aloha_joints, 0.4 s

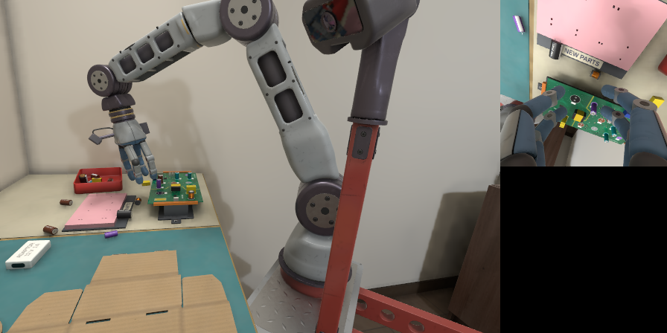R joints -14 23 96 -4 76 40, 795 97 891, -24 -14 -96, 89 -42 -16, 53, tips 19 -35 146, 18 35 147, -18 35 147, -18 -35 147. Torso joints 226. Base. Camera 224 591 1129, 43 -87 -26, -88 -46 8
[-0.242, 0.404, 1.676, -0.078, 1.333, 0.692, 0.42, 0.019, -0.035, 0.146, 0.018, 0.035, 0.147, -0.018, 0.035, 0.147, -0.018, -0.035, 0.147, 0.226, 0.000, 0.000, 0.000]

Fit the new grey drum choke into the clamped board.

[-0.202, 0.302, 1.807, 0.013, 1.093, -0.233, 0.34, 0.019, -0.033, 0.146, 0.018, 0.032, 0.146, -0.018, 0.032, 0.147, -0.018, -0.032, 0.147, 0.226, 0.000, 0.000, 0.000]
